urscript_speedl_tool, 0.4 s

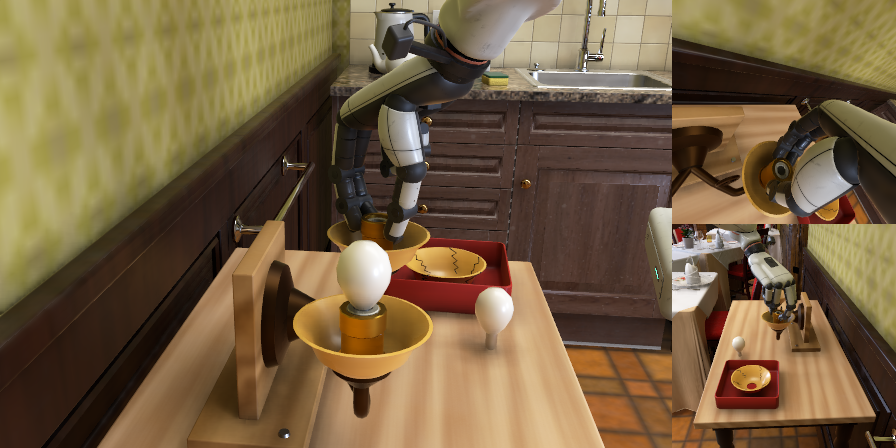R 49 248 733, -1 100 -1, -61 0 80, 30, tips 22 40 177, 34 90 178, 9 91 177, -14 61 80, -31 59 72. Camera 413, 0 33 94, 100 -1 0

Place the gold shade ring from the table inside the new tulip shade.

speedl(in_tool([0.000, 0.005, -0.001, 0.01, 0.00, 1.64]), a=5)
rq_move(227)
set_thumb([0.000, 0.000, 0.000])
set_index([0.000, 0.000, 0.000])
set_middle([0.000, 0.000, 0.000])
set_ring([0.000, 0.000, 0.000])
set_little([0.000, 0.000, 0.000])
